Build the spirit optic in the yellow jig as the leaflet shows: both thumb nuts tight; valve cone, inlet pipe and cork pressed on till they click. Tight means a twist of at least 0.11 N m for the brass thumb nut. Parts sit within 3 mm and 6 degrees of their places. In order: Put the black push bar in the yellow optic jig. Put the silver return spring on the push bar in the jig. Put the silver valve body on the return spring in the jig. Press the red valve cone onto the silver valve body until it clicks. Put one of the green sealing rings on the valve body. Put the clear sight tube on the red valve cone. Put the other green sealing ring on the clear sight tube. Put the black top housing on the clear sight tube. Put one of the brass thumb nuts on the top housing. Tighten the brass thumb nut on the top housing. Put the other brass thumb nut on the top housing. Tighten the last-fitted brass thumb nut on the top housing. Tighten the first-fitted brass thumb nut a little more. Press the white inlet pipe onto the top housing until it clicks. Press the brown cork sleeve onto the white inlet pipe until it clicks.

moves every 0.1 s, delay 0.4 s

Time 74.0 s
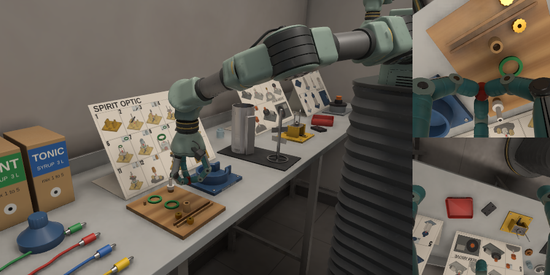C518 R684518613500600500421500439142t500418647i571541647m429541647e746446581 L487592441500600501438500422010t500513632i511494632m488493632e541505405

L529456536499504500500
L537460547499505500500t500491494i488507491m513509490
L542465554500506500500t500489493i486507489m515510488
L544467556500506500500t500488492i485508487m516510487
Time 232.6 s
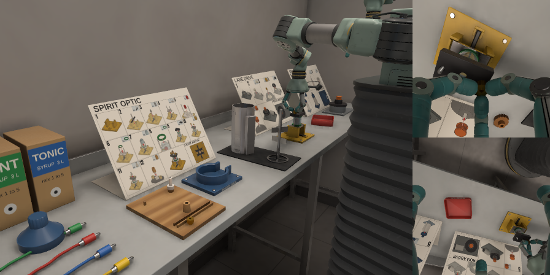C518 R684518612500600500421500439142t500418647i571541647m429541647e746446579 L601578588500600500525500403013t500515632i512493632m487493632e572493528

Lt500504500i504498500m496498500
Lt500503500i504498500m496498500
hold
L500498498500498500500i501499500
L500498498500487500500
L500498498500473500500
L500499498500457500500e500507500
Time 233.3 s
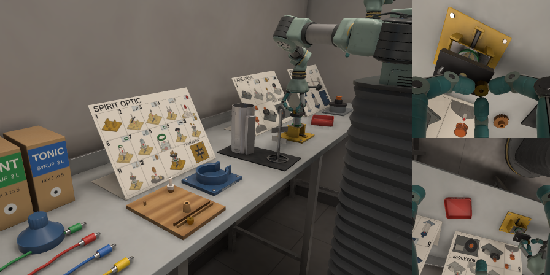C518 R684518612500600500421500439142t500418647i571541647m429541647e746446579 L601579588500600500525500403022t500519632i516491632m483491632e572493528

L500499498500445500500
L499499498500439500500
L499498499500436500500
L500498498501436500500
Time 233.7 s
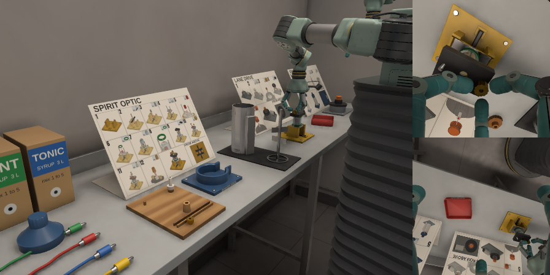C518 R684518612500600500421500439142t500418647i571541647m429541647e746446579 L601578588500600500543500410023t500520632i517491632m482490632e572494528

L500499498501436500500
L500499498500436500500
L500499498500436500500
L500499498500435500500e499511500
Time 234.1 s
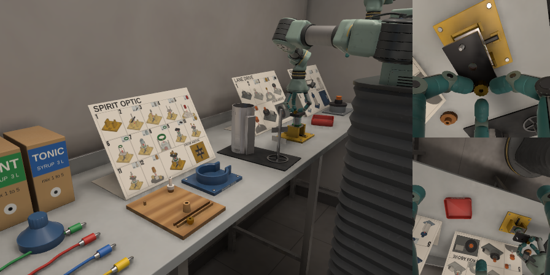C518 R684518612500600500421500439142t500418647i571541647m429541647e746447579 L600578588500600499596500471023t500520632i517490632m482490632e571496528

L500499498500435500500
L500498498500435500500
L500499498500436500500
L500499498500436500500
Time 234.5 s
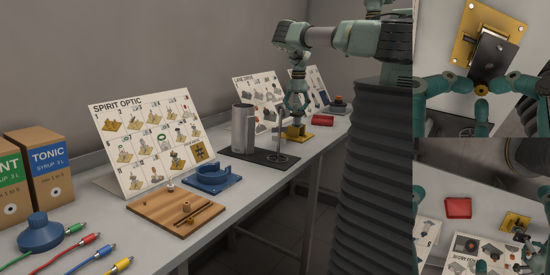C518 R684518612500600500421500439142t500418647i571541647m429541647e746446579 L601579588500600499588500547023t500520632i517490632m482490632e571498528

L500499498500437500500
L500498498500444500500
L500499498500455500500
L500499498500472500500
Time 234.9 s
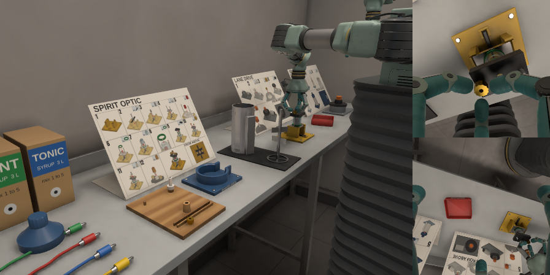C518 R684518612500600500421500439142t500418647i571541647m429541647e746446579 L601579588501600499538500592023t500520632i517490632m482490632e569500527

hold
hold
L500498499
hold
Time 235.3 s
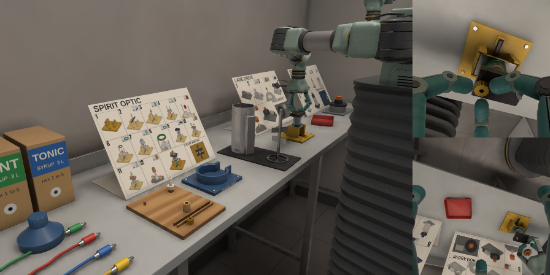C518 R684518612500600500421500439142t500418647i571541647m429541647e746446579 L601579588501600500475500597023t500520632i517490632m482490632e569502527

hold
Lt500496500i497502500m504502500
Lt500495500i496502500
Lm504502500
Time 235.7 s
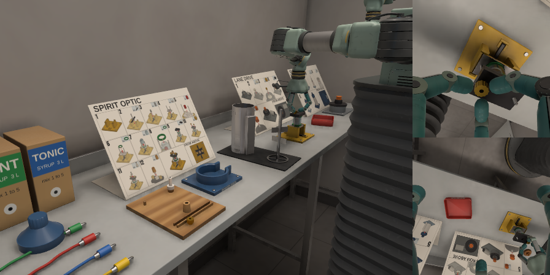C518 R684518612500600500421500439142t500418647i571541647m429541647e746446579 L601579588501600500469501595023t500520632i517491632m482490632e569502527

Lt500496500i496502500m504502500
Lt500497500i496502500m504502500
Lt500497500i496502500m504502500
Lt500501500i499501499m501501499
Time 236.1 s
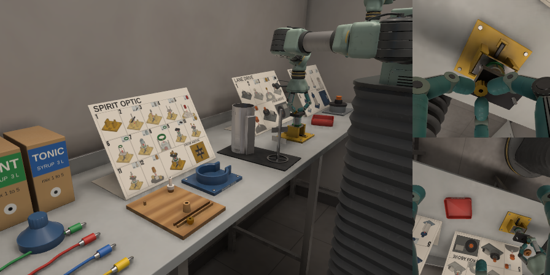C518 R684518612500600500421500439142t500418647i571541647m429541647e746446579 L601579588501600500469501595015t500515632i514492632m486492632e569502527

Lt500499498i496502496m504502496
L500500498500502500500t500498498i495503496m505502496
L500499498500514500500t500497498m505502497
L500499498500530500500
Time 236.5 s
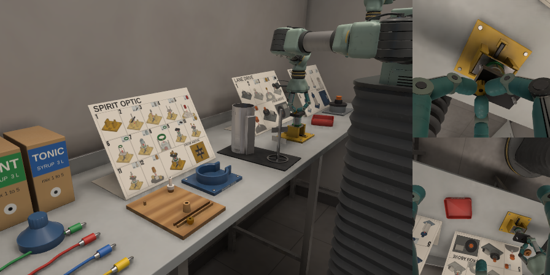C518 R684518612500600500421500439142t500418647i571541647m429541647e746446579 L601578588501600500469501595012t500514633i513493633m488493633e569502527

L500499498501549500500t500496498i495503497
L500499498501562500500
L500499498501570500500i494503497m506503497
L500499498500572500500
L500499498500573500500t500495498i493504496m507504496
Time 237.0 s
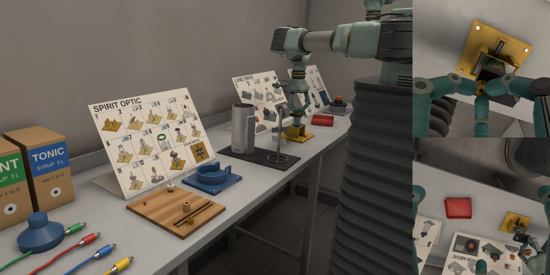C518 R684518612500600500421500439142t500418647i571541647m429541647e746446579 L601578588501600499491501600012t500514632i512493632m488494632e569501527

L500500498500573500500t500495497i492504495
L500500498500573500500
L500500498500573500500
L500500498500573500500
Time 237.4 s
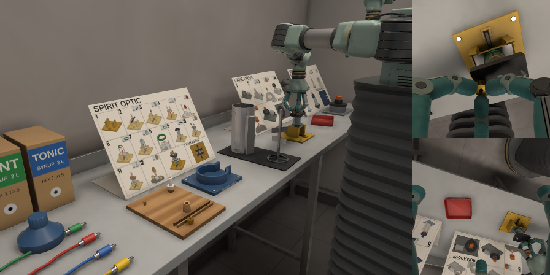C518 R684518612500600500421500439142t500418647i571541647m429541647e746446579 L601578588500600500567500574012t500514632i512493632m488494632e570498527

L500500498500573500500
L500500498500573500500
L500500498500571500500
L500500498500563500500
